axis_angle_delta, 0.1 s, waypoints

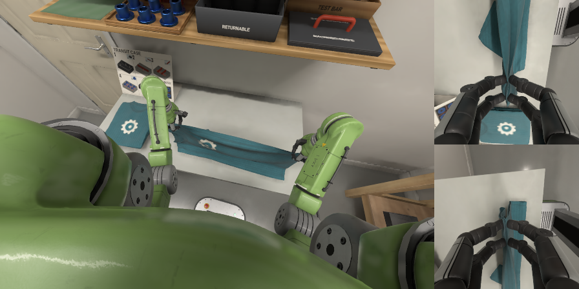R 432 -268 226, 10 0 -100, -100 0 -10, 1, tips 18 -10 144, 18 7 143, -18 8 144, -18 -8 144. L 434 326 226, 10 0 -99, -99 1 -10, 1, tips 18 10 144, 18 -7 143, -18 -9 144, -18 9 144. Base. Camera 92 17 833, 43 12 -90, 27 -96 0

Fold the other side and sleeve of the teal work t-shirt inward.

right position: 1.0 -0.1 -0.8; rotation: 0.09 -0.99 -0.05 1.1; gripper: 0.0; thumb: 0.0 2.3 -1.3; index: 0.0 -3.0 -2.0; middle: 0.0 -3.3 -2.2; ring: 0.0 3.3 -2.1
left position: 0.9 0.0 -0.8; rotation: -0.55 -0.83 0.01 0.8; gripper: 0.0; thumb: 0.0 -2.2 -1.3; index: 0.0 3.1 -2.1; middle: 0.0 3.4 -2.3; ring: 0.0 -3.3 -2.2
base: -0.1 0.0 0.0
